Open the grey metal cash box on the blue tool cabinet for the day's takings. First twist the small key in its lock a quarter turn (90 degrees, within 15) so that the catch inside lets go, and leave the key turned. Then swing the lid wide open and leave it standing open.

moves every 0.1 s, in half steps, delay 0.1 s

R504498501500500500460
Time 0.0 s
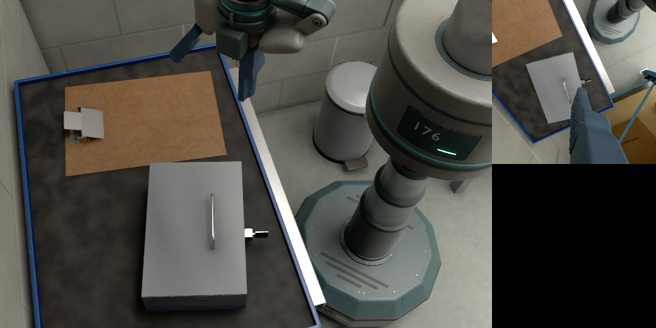C558 R504645371501600500588499452090e581542411

R509512492493504505460
R516536477484510510460
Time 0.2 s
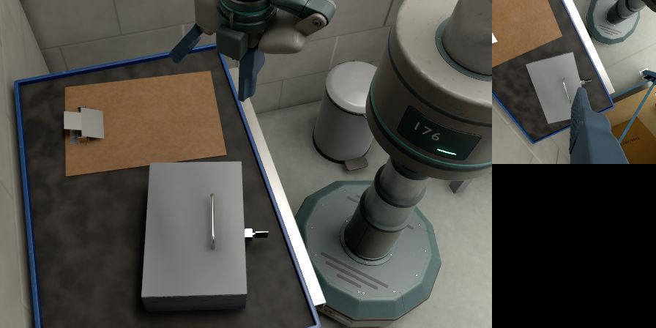C558 R504646371500600499587499451086e581541412

R524554466478512516460
R526564460476514522460
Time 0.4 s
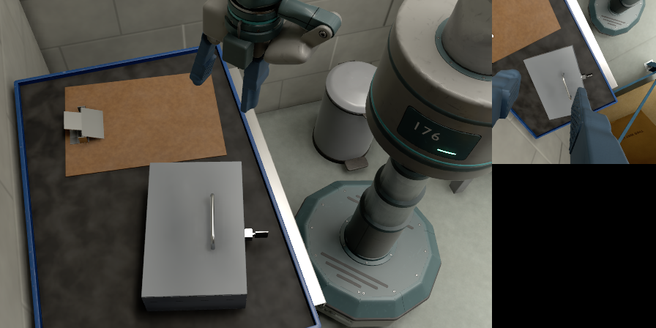C558 R506652367495600492585500448049e583541412

R525566459476516524471
R524566460477516526500
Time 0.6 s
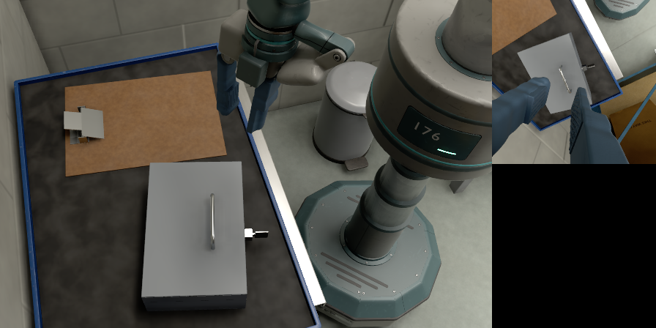C558 R509660363486598484582502443020e585540412

R525566461479516527500
R528568458479516527500
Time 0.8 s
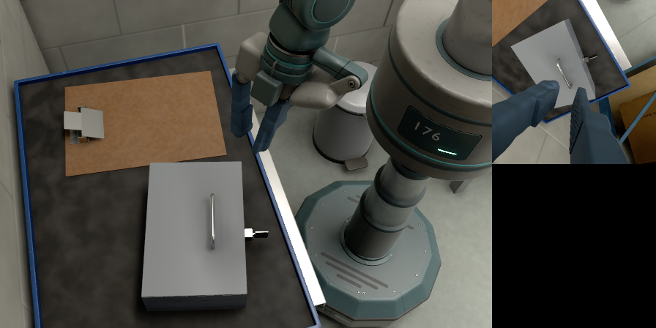C558 R510665360479595479579504439020e585540411

R530566458479516527500
R532564459479518527500
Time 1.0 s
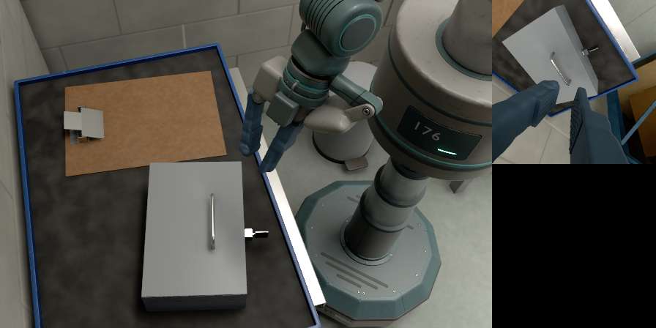C558 R513672355469591474575507434020e585541409

R532564462480518525500
R533562465480520525500
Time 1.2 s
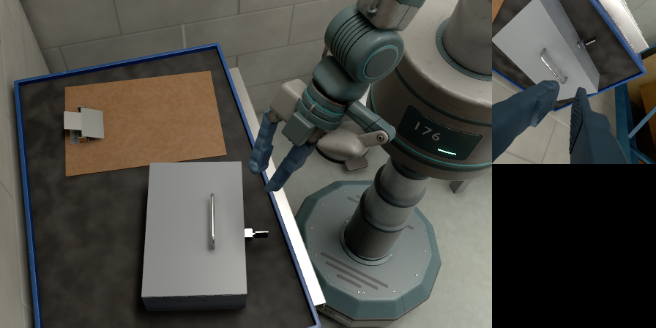C558 R516681351456585470568509427020e582544401

R532560469480520525500
R532560479482518526500
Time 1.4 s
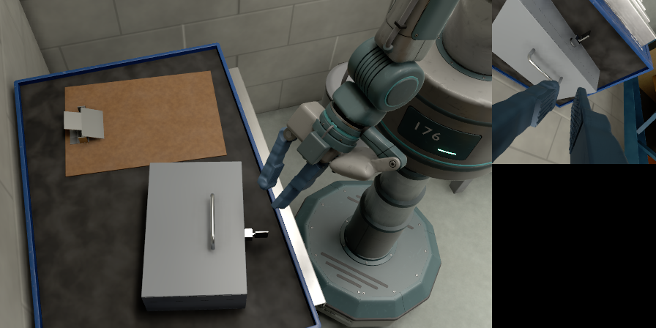C558 R519686348449580468563510423020e580546397

R528558487481518528500
R525556494481518528500
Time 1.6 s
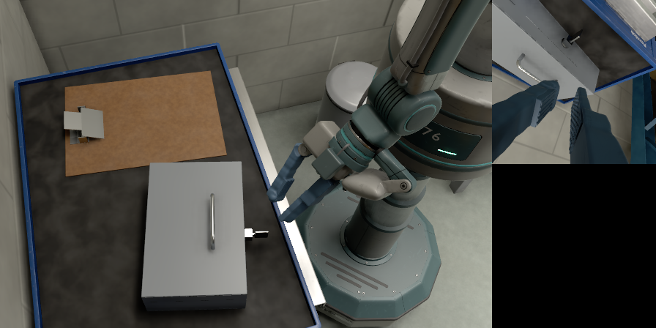C558 R522693346440573467557511419020e577551387

R522552502481516528500
R517550511481514531500
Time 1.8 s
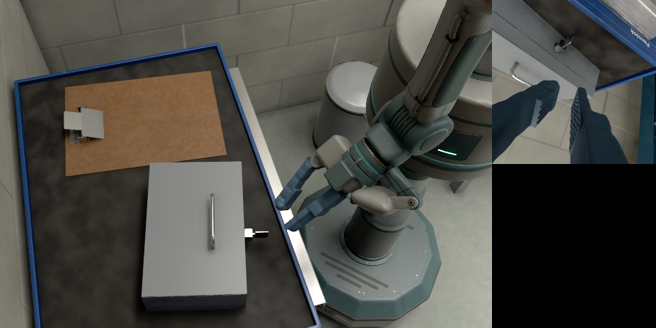C558 R524700345429562466549510414020e573565370

R515546520478510531500
R513544525477506530500
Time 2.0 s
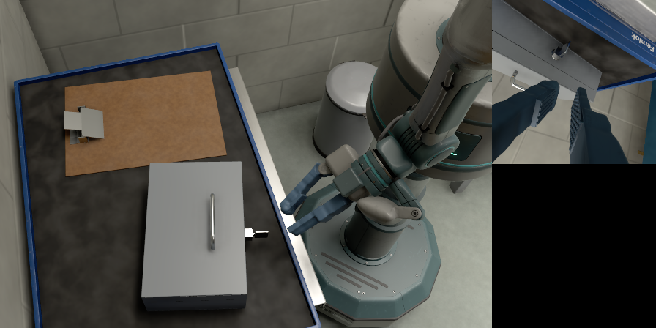C558 R526704347423554466546509411020e571571365

R508540532475504526500
R506534535476502522500
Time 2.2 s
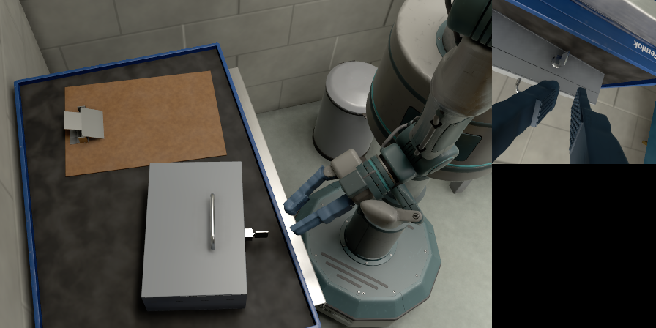C558 R527710350417541463543505410020e566593352

R503522528483500515500
R503510515491500508500
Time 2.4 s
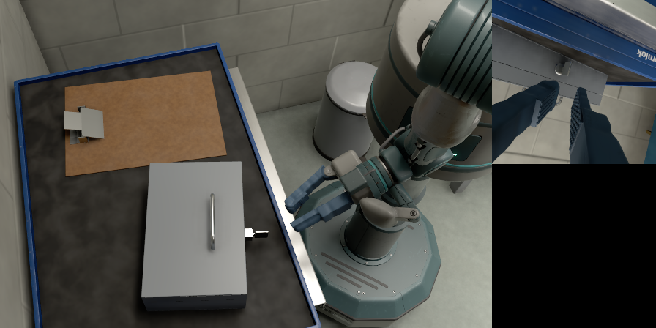C558 R527713353415534460543501410020e563603350

R501500506
hold
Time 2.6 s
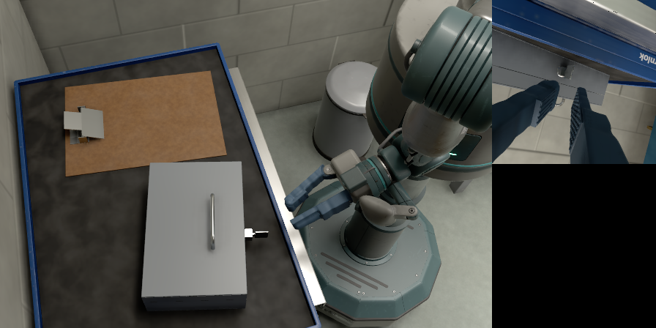C558 R527713354414532460542500409020e562606349

hold
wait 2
R503496502
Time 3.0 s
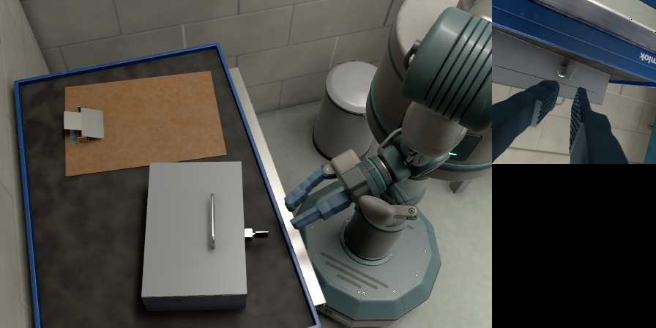C558 R527713354414532460542500409020e562605349

hold
hold
R496502499
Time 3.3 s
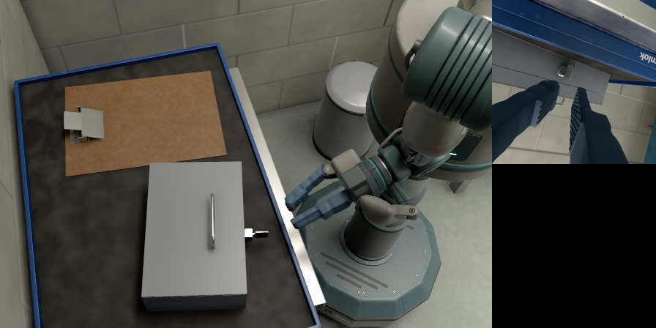C558 R527713354414532460542500409020e562605349

R469524491501500498500
R441546482501498498500
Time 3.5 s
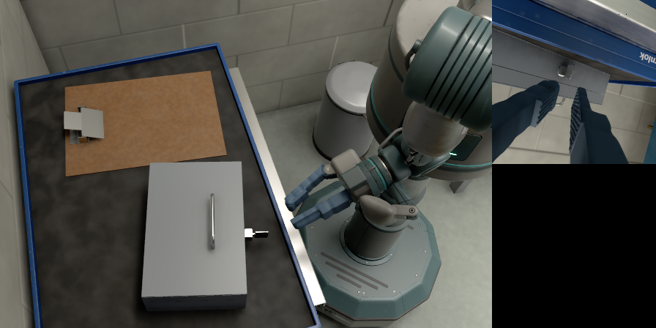C558 R527713354414532460542500409020e562605349

R436542481
R450526486
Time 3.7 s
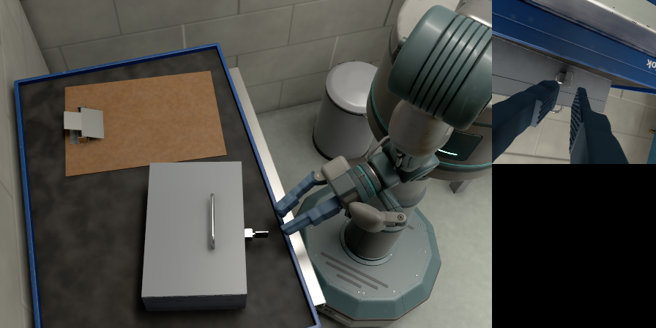C558 R521718352414533460543500410020e557608352

R469510491
R484502495
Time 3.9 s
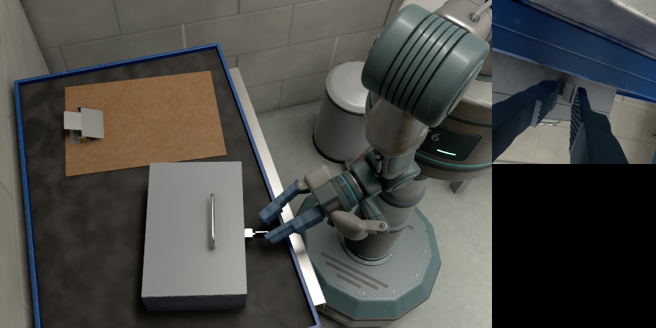C558 R514722349415533459543500410020e551610356

R494498498
hold
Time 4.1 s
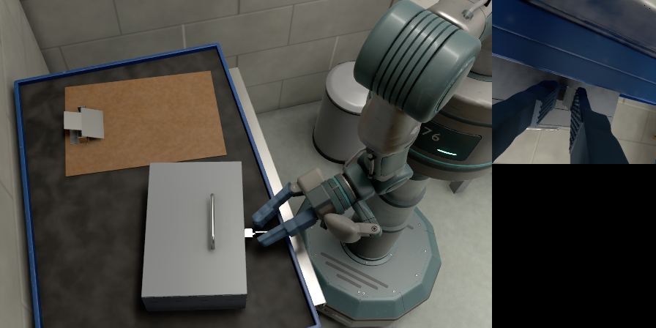C558 R513722349415533459543500410020e551610356

R502498501
hold
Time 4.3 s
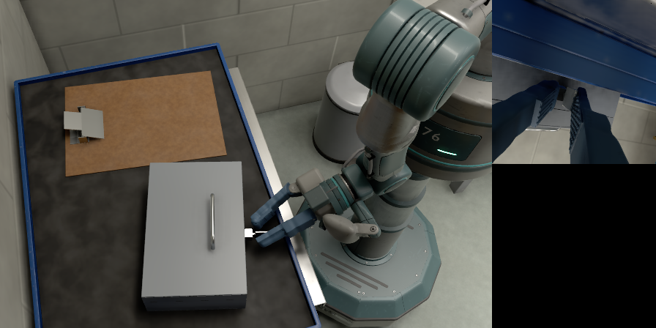C558 R513722349415533459543500410020e551610356

R502498501500500500480
hold
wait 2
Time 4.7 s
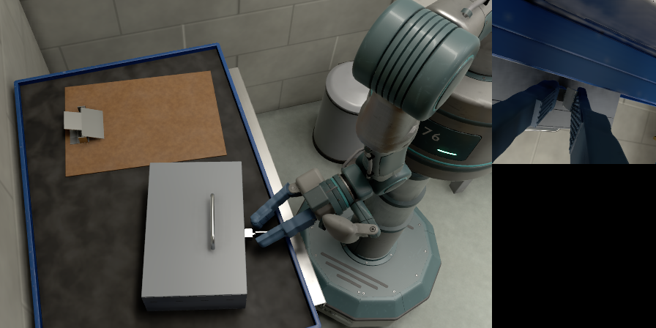C558 R513722349415533459543500410016e551610356

hold
hold
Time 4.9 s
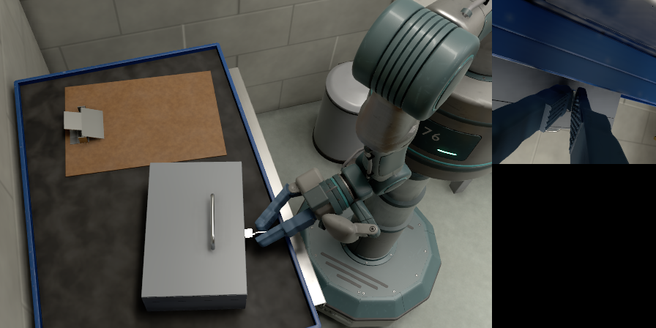C558 R512722349415533460543500410004e551610356

R504498498502500501500
R504498498512498501500
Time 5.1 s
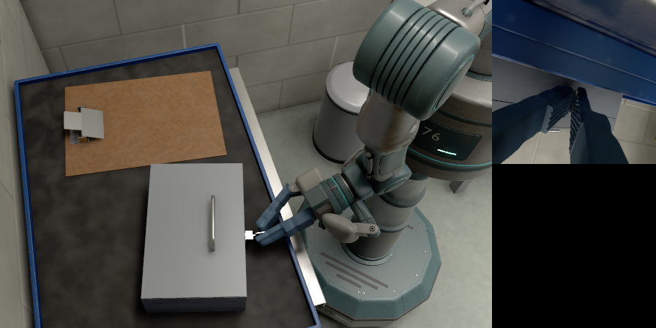C558 R512722349414533460542500409003e551610356

R503500500522498502500
R504500501530498501500
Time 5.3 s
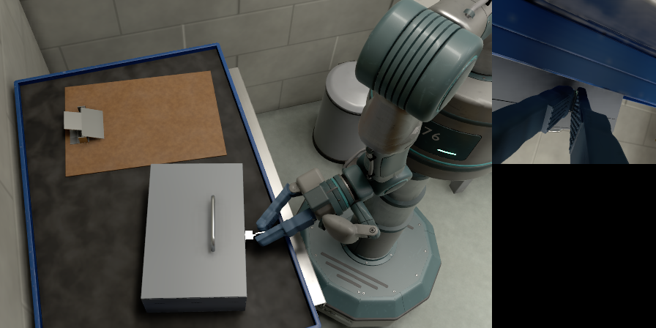C558 R512722349414535462542505409003e553608355

R504502501537498501500
R504502501540498501500
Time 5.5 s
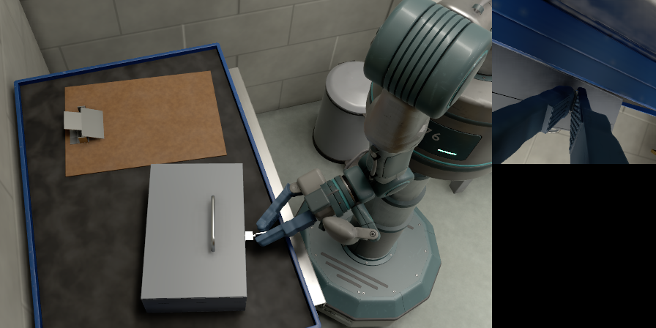C558 R512722350414538466542516410003e555605354

R503502500540498501500
R503502500538498500500
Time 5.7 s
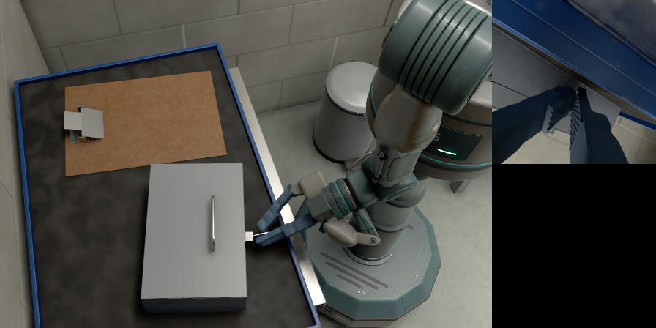C558 R512723350413542472541529414003e558602353

R504502501538498500500
R504504501541496499500
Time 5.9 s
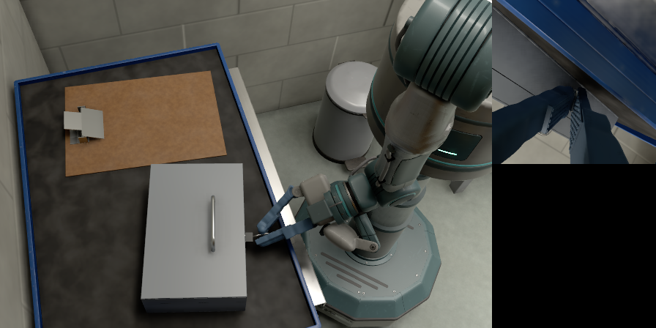C558 R512723350413545479541540418003e561600352

R504504501541496499500
R503504502540498498500
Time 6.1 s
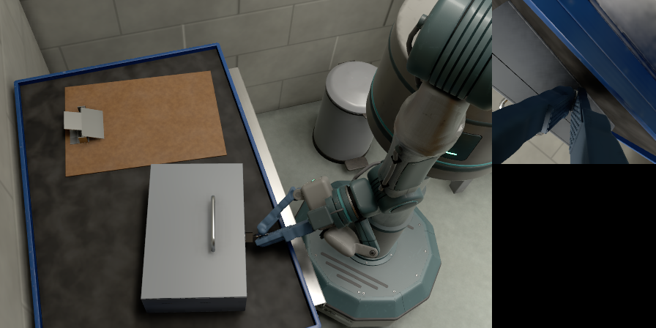C558 R512723350413546484541549423002e563599352

R503504502538498500500
R503504502540498498500
